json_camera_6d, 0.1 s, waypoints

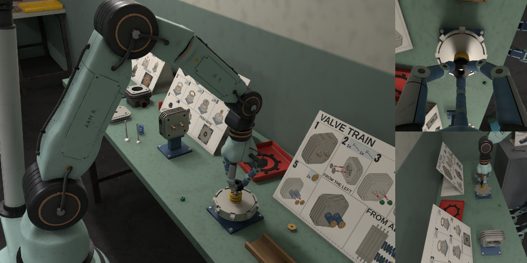R 110 141 1055, 0 87 50, -100 3 -6, 24, tips 0 -20 146, 18 10 146, -18 10 146. Base. Camera 769, 1 -87 -50
{"arm": {"position": [0.110, 0.141, 1.055], "rotation": [0.067, 0.499, -0.864, -0.998, 0.032, -0.059], "gripper": 0.024, "thumb": [0.000, -0.020, 0.146], "index": [0.018, 0.010, 0.146], "middle": [-0.018, 0.010, 0.146]}, "base": [0.000, 0.000, 0.000]}

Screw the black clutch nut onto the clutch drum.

{"arm": {"position": [0.110, 0.147, 1.059], "rotation": [0.055, 0.503, -0.863, -0.998, 0.024, -0.050], "gripper": 0.010, "thumb": [0.000, -0.007, 0.140], "index": [0.001, 0.000, 0.137], "middle": [-0.001, 0.000, 0.137]}, "base": [-0.001, 0.000, 0.000]}
